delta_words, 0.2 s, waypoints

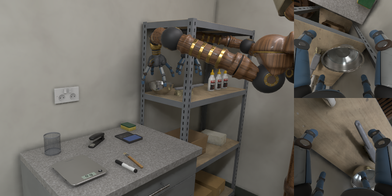R 330 167 1803, 0 100 0, -72 0 -70, 195, tips 0 -110 179, 109 0 179, 0 109 179, -109 0 179. L 86 201 1602, 12 95 28, -92 21 -32, 195, tips 0 113 177, 113 0 177, 0 -114 177, -114 0 177. Camera 1417, 1 21 98, 100 -3 0

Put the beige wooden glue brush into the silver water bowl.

R near 1 tipaway 0 L left 13 down 11 near 43 tipaway 0t500501500i500500500m500500500r499500500
